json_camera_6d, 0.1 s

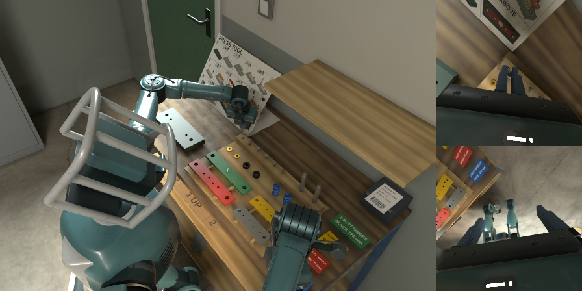R 136 278 736, 0 71 71, 14 70 -70, 110. L 103 -81 1415, 13 45 88, 92 28 -28, 9. Base. Camera 1055, 0 -70 -71
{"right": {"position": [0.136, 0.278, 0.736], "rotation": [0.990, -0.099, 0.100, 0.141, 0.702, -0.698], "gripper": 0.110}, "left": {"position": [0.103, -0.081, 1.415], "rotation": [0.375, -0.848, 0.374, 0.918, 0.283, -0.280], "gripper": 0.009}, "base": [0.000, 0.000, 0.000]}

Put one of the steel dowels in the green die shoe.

{"right": {"position": [0.136, 0.278, 0.736], "rotation": [0.990, -0.099, 0.101, 0.141, 0.702, -0.698], "gripper": 0.110}, "left": {"position": [0.086, -0.095, 1.404], "rotation": [0.345, -0.857, 0.383, 0.931, 0.260, -0.257], "gripper": 0.000}, "base": [0.000, 0.000, 0.000]}
